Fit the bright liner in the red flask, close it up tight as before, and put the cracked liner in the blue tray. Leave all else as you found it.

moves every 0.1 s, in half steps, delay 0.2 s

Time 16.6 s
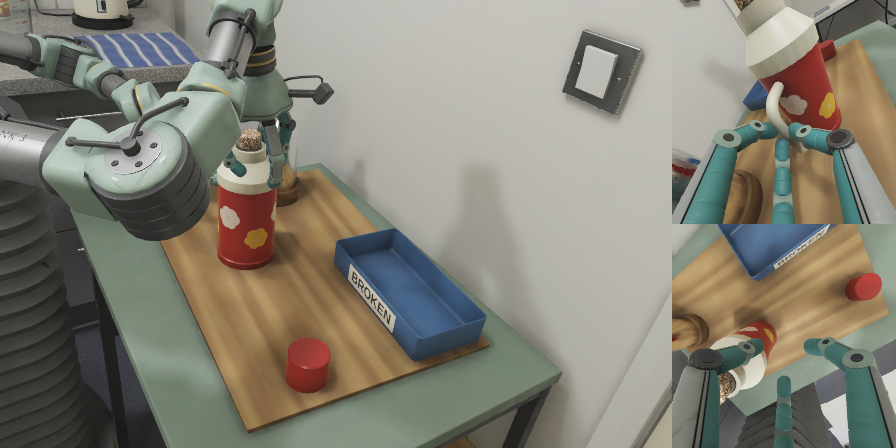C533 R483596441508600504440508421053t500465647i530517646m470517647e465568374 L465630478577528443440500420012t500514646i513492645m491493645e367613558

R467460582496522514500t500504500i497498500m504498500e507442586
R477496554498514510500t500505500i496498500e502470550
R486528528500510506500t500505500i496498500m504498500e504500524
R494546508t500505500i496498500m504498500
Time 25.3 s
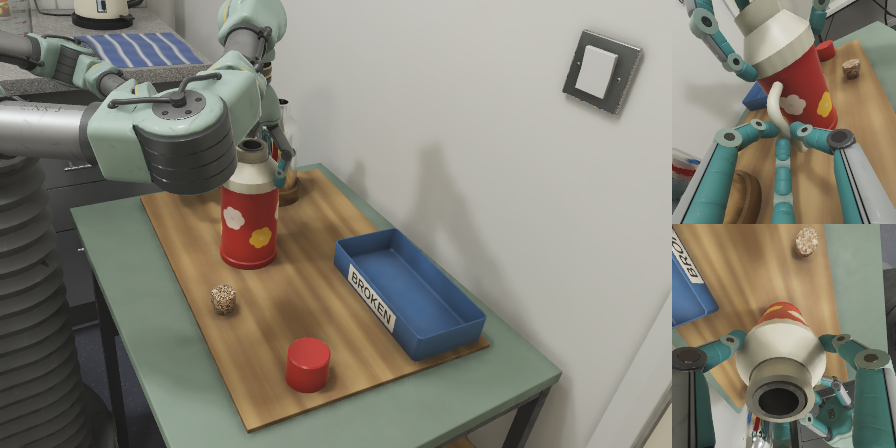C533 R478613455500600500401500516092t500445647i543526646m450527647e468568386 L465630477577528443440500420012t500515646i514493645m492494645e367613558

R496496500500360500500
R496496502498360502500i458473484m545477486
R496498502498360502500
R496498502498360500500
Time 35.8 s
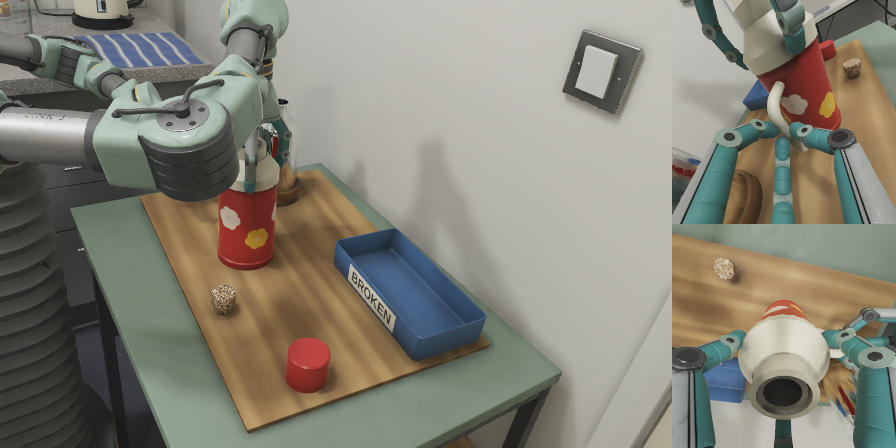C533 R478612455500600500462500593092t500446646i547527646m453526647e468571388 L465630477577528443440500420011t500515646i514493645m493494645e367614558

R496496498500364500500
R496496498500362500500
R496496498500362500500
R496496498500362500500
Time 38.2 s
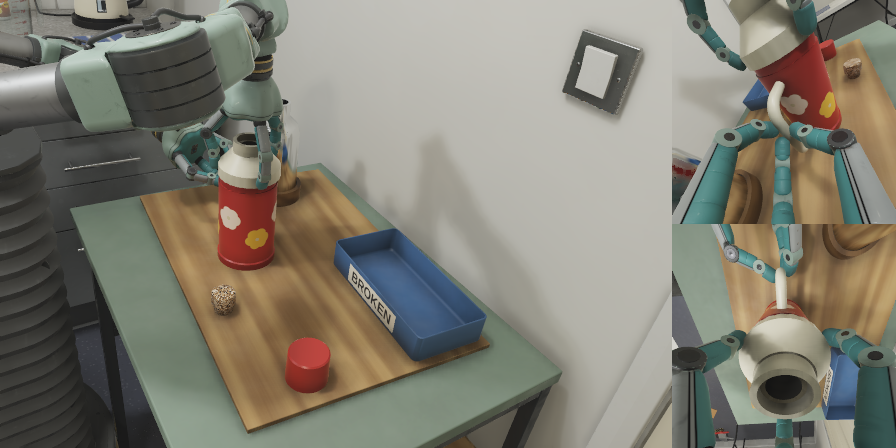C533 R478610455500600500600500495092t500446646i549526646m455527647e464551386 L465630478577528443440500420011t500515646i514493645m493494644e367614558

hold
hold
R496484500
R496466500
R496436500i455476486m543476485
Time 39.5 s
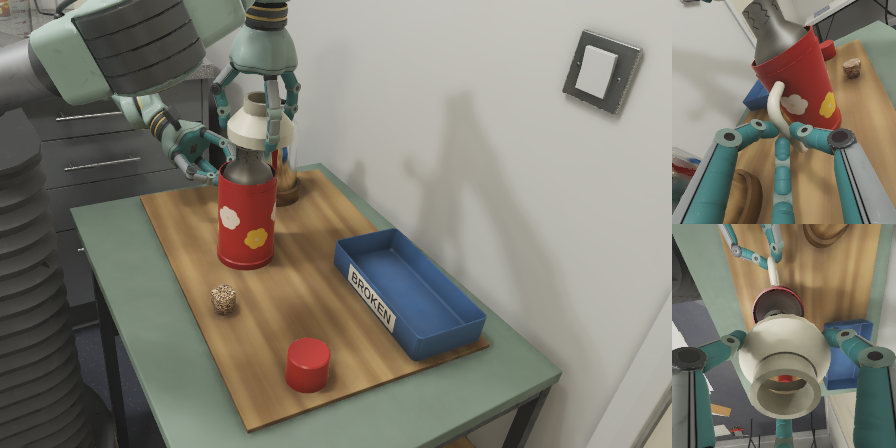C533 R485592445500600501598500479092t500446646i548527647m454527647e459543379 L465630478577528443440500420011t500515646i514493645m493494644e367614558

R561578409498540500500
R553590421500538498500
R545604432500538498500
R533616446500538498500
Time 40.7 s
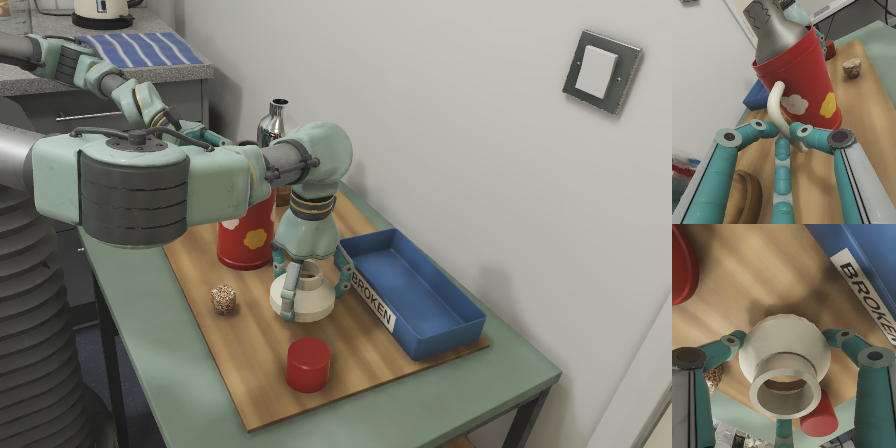C533 R503649419499600500564500424092t500446646i548527647m454527647e461573364 L465630477577528443440500420011t500515646i514493645m493494644e367613558

R498510500t500499500i501500500m499500500
R498500500t500498500i502501500m498501500
Rt500497500i502501500m498501500
Rt500496500i503502500m497502500
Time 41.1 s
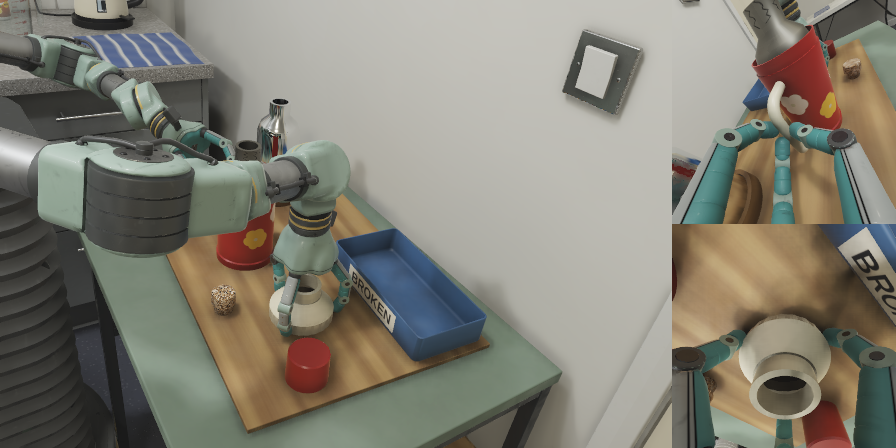C533 R504651419500600500564500423097t500444646i550528646m452528647e461575364 L465630478577528443440500420011t500515646i514493645m493494644e367613558

Rt500489500i509506500m490506500
Rt500491500i509506500m491505500
Rt500494500i509506500
Rt500499500i502502500m498501500
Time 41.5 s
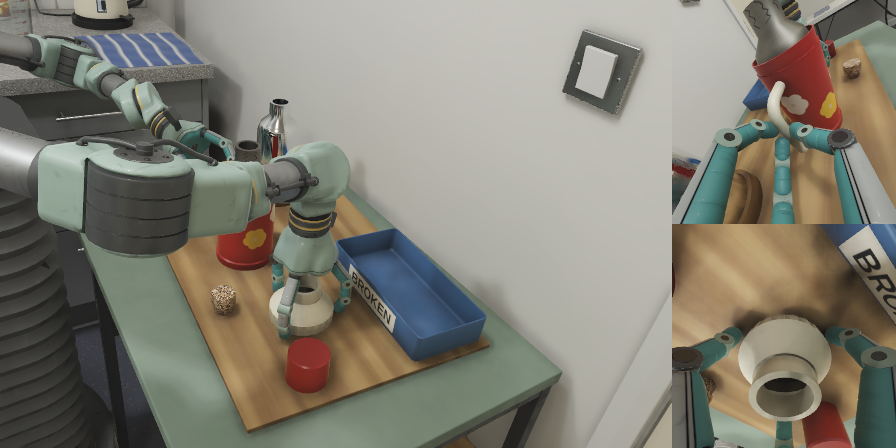C533 R504651419500600500564500423114t500435646i557532647m445532647e461575365 L465630478577528443440500420011t500515646i514493645m493494644e367613558

Ri498500500
R496488500i497499500 Lt500476486i494514493m505518492
R496476500 Lt500479488i496512494m503516493
R496450500i499499500 Lt500481490i497511496m502514495
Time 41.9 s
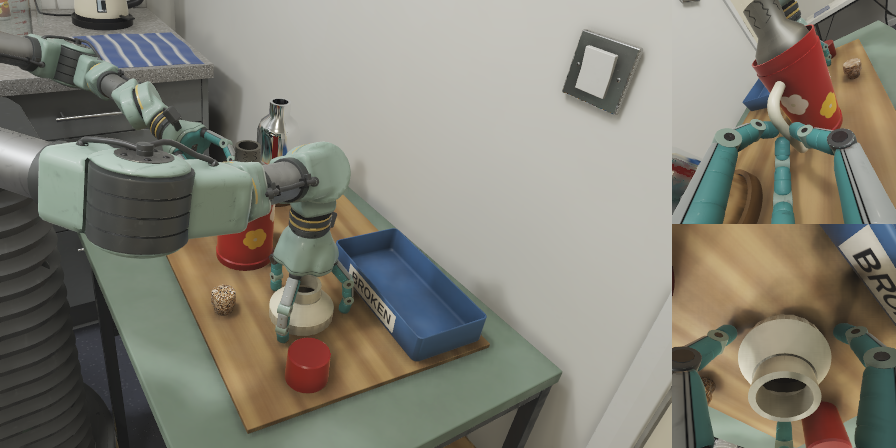C533 R504651419500600500564500423117t500434646i558534647m443533647e461575365 L465630477577528443440500420011t500515646i514493645m493494645e367613558

R498422500 Lt500482491i498510496m501513495
R496394502502504496500 Lt500483492i498509497m500512496
R494376504506510492500i499499500 Lt500484492i499508497
R486368510510518488500t500509500i492495500m507496500 Lm499511497
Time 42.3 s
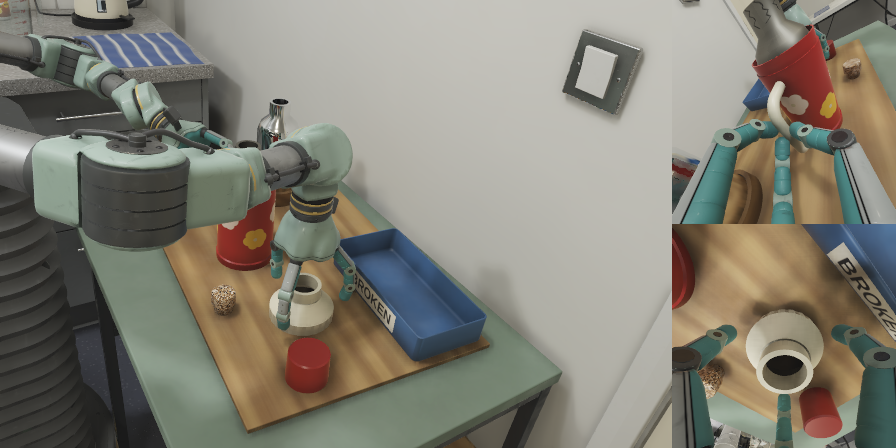C533 R504638419501600501563500423117t500434646i558533647m443533647e460571363 L465630477577527443440500420012t500516646i514493645m492493644e367613558

R478368518514526486500t500512500i489494500m510494500 Lt500485492
R466374534516530486500i489494500 Li500507498
R454382548516530484500t500506500i489494500m510494500 Lt500485493
R443396563518530486500t500504500i489494500m510494500
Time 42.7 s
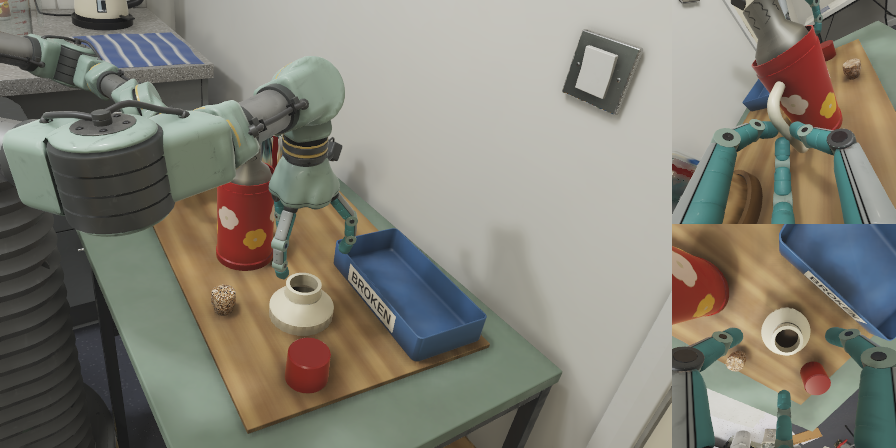C533 R500615423510599508551502414094t500445646i547527646m452528647e457564359 L465630477577527443440500420012t500516646i514492645m492493644e367613558

R435408575518530486500t500504500i490494500m510494500e500464516 Lm499510498
R429420583520530486500t500506500i490494500m510494500
R425426587520528486500t500507500i496497500m504497500
R425432585522528488500t500512500i496498500m504497500 Lt500486493
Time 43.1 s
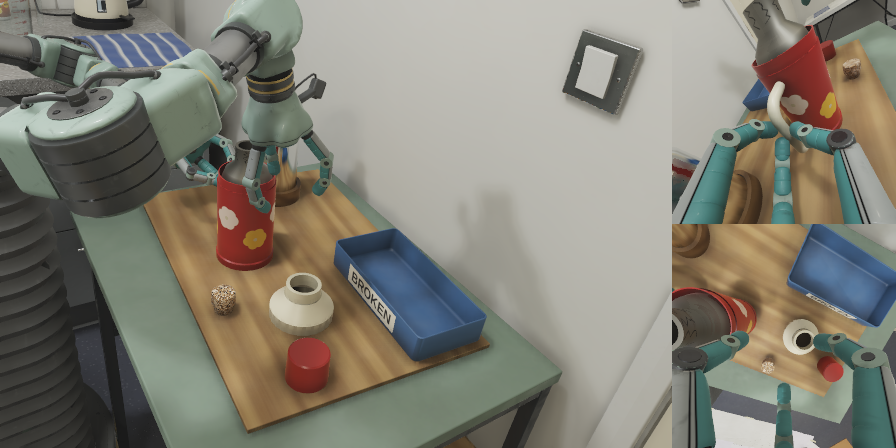C533 R490600436521596516535508407073t500450646i536521647m463521647e457558360 L465630477577527443440500420012t500515646i514492645m492493645e367613558

R427438583522526490500t500501500m503498499
R437460571520524492500t500504499i491495498m509495498
R449492557516518494500t500505500i498499500m503499500
R468530534510512496500t500505500i496498500m504498500
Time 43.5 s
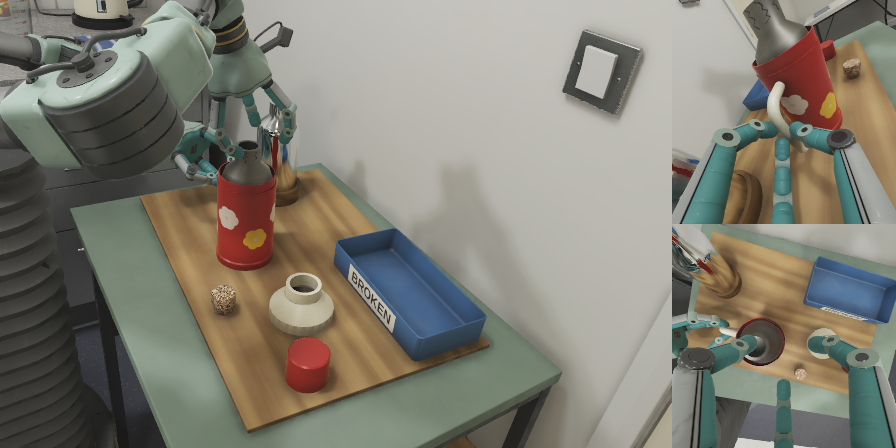C533 R478590450531592524521518404061t500457646i531518646m468518646e458552367 L465630477577527443440500420012t500516646i514492645m492493645e367613558

R484560516506506498500t500504501i497498501m503499501
R494568504t500504500m504498500
R496558500502502500500t500505500i496498500m504498500
R496534500t500505500i496497500m504498500
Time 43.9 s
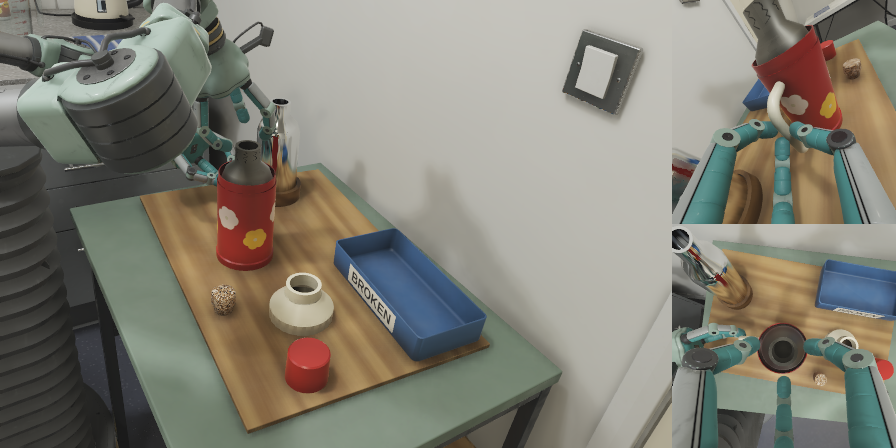C533 R476600453533591526518521404052t500463647i527516647m472516646e460556369 L465630477577528443440500420012t500516646i514492645m492493645e367613558

Rt500505500i496497500m504498500
Rt500505500i496498500m504498500
Rt500505500i495498500m504498500
Rt500502500i499500500m504498500
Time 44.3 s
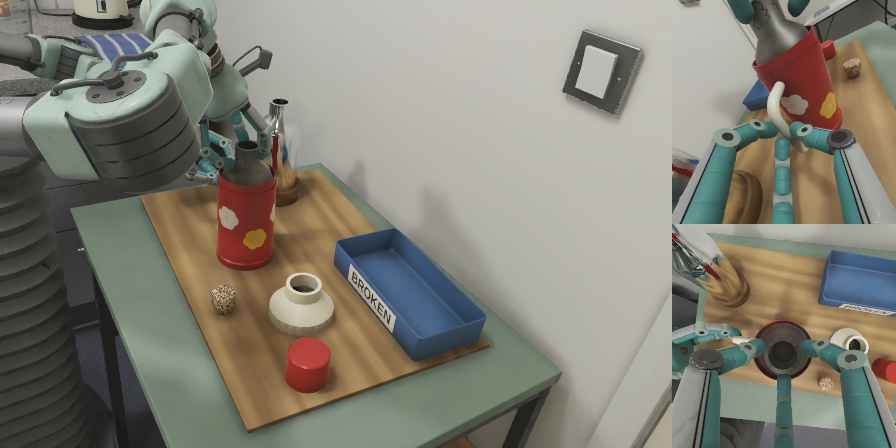C533 R476603453533591526517521404042t500469647i524514647m476514646e461559369 L465630478577527443440500420012t500515646i514492645m492493645e367613558

Rt500499500m504498500
Ri501500499m504497500
Rm504497500
Rm504497500
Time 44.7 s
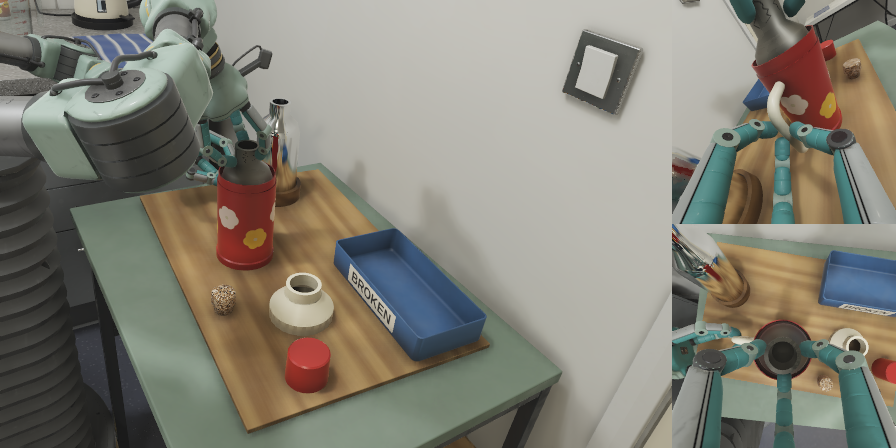C533 R476603453533591526517521404039t500468647i524514647m480512646e461559368 L465630478577528443440500420012t500515646i514492645m492493645e367613558

Rm504498500
Rm504498500
Rm504497500
Rt500502499i498499499m502499499
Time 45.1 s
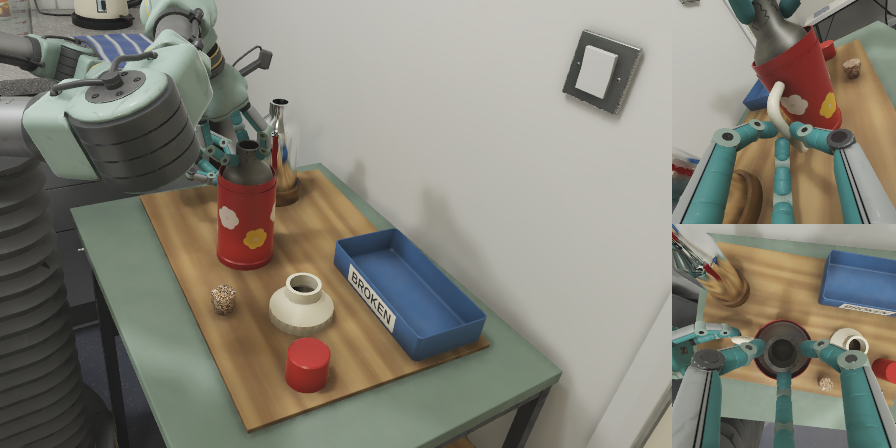C533 R476603453533591526517521404037t500467647i525514646m484510647e461559368 L465630478577527443440500420012t500516646i514492645m492493645e367613558

Rt500506498i494496498m505497497
Rt500508498i492495498m506496496
Rt500508498i492495497m507495496
R496488500t500508498i492495497m508494496
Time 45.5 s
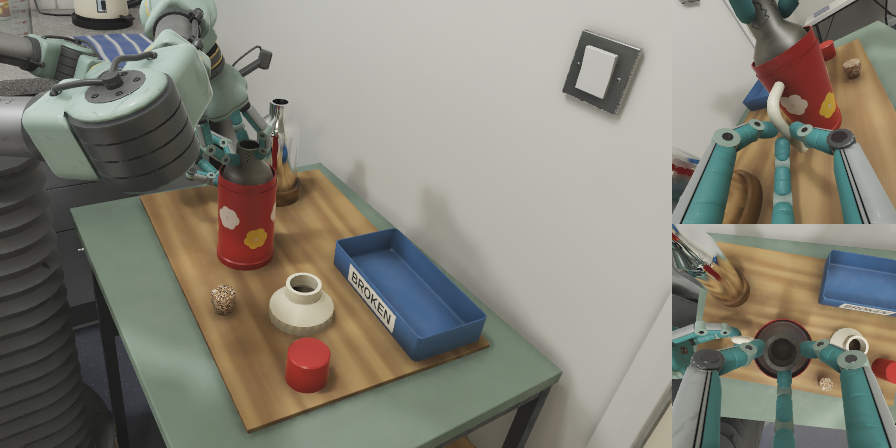C533 R476603453533591526517521404034t500469646i523514646m485509646e461559368 L465630478577528443440500420012t500516646i514492645m492493645e367613558

R496478500
R498452500i493494497
R498426500
R496396502
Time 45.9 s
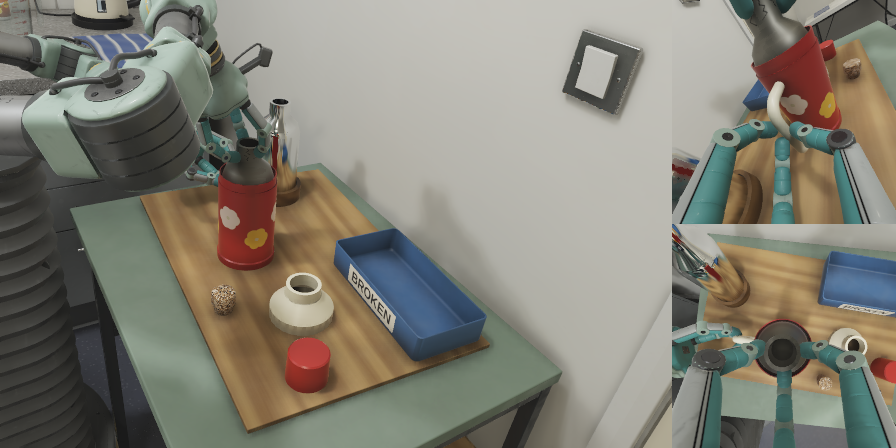C533 R476599453533591526517521404034t500469646i523514646m486509646e461558369 L465630477577528443440500420012t500516646i514492645m492493645e367613558

R496376502t500510497i491493496m509493495
R496364502t500511496i489492495m510493494
R496360500t500512496m511492494
R496364500i489491495
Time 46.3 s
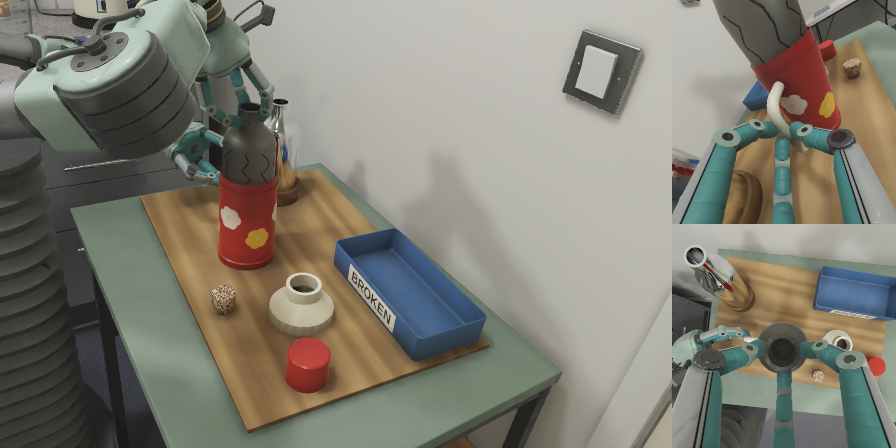C533 R476579453533591526517521404033t500469646i523514646m486509646e458548371 L465630478577528443440500420012t500516646i514492645m492493645e367614558

R498370500500502498500m510492494
R514394496500504500500
R534424492500508500500
R564468485500512500500
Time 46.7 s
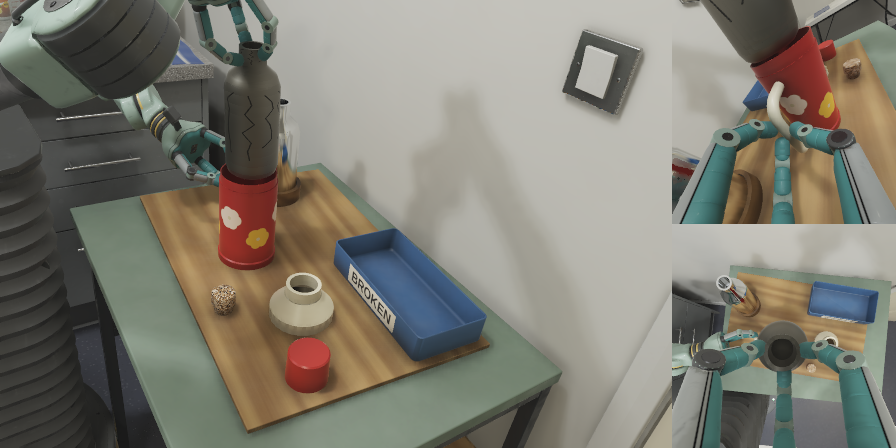C533 R476559453533591526517521404033t500469646i522514646m486508646e454536375 L465630478577527443440500420012t500516646i514492645m492493645e367614558

R590508481498514500500
R608538479498516500500
R614554477498516502500
R614558477500516500500
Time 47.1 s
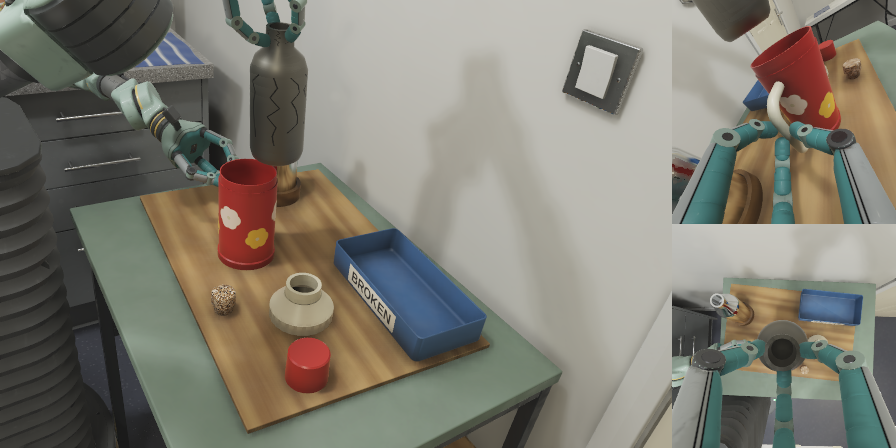C533 R490558450534591522509521403033t500469646i522514646m486508645e454536376 L465630478577528443440500420012t500516646i514492645m492493645e367613558

R612558475500516500500
R612556475500516500500
R612556475498516500500
R612556477498516500500i490490495m509493495
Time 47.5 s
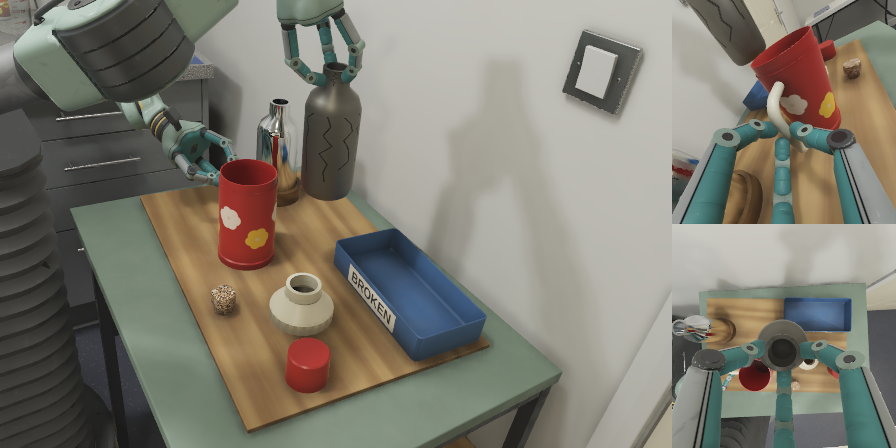C533 R511569446534592519499520402033t500469646i522514646m486508645e458542378 L465630477577528443440500420012t500516646i514492645m492493645e367614558

R610558477498518498500
R598564481500516498500
R580572483500516498500
R550584490500512498500
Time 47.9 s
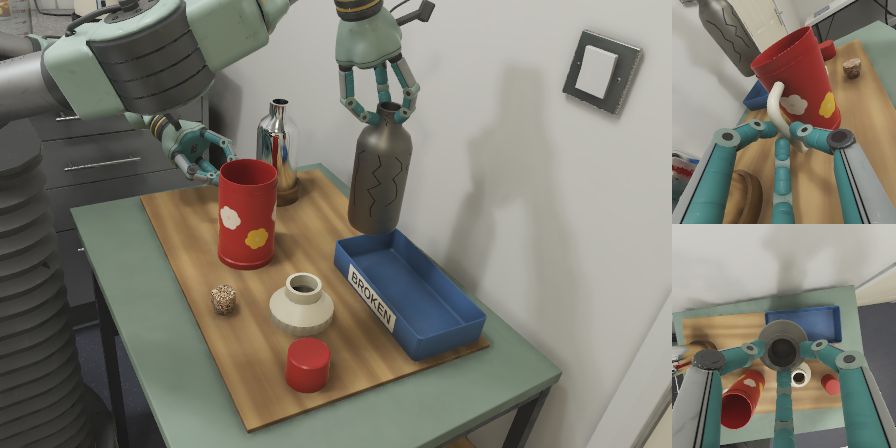C533 R533582441536592514488519403033t500469646i523513646m487508645e463548385 L465630478577528443440500420012t500516646i514492645m492493645e367614558

R524592494
R504586498
R496568500
R494544502
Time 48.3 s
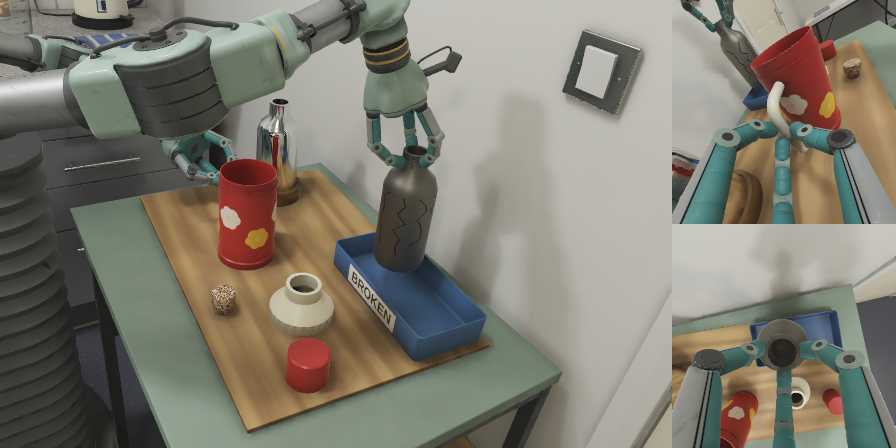C533 R539598440537592512484519403033t500469646i523513646m487508645e465556386 L465630478577528443440500420012t500516646i515492645m492493645e367614558

R494528502t500511496m507493496
R494518502t500505498i495495498m503497498
R496510500t500499500i501500500m500501500
Rt500499500i502501500m499501500
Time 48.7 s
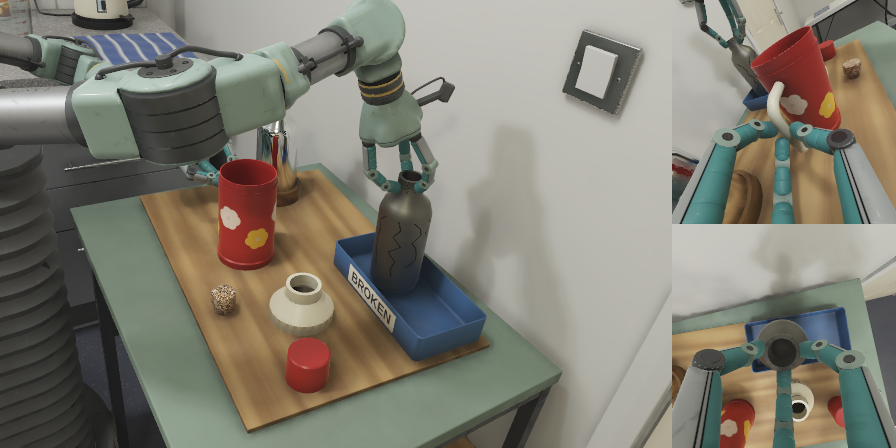C533 R538604440537592512484519403033t500468646i523513646m486508645e466560384 L465630478577528443440500420012t500516646i515492645m492493645e367614558

Rt500498500i502502500m497502500
Rt500497500i503502500m496502500
R496498500t500491500i507505500m487507501
Ri507504500m484509501
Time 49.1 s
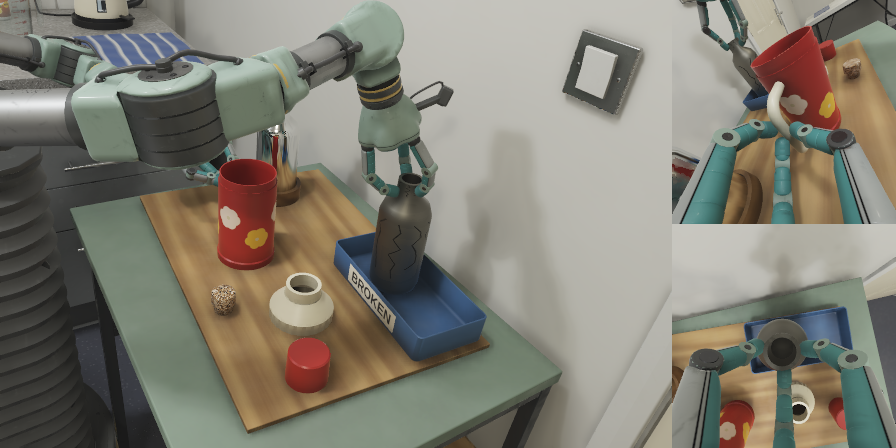C533 R538605440537592512484519403040t500465647i526515646m483510645e466561384 L465630478577528443440500420012t500515646i515492645m492493645e367614558

Rt500494500m486508501
Rt500500499
R496494500t500504500m496502500
R496482500m498501500
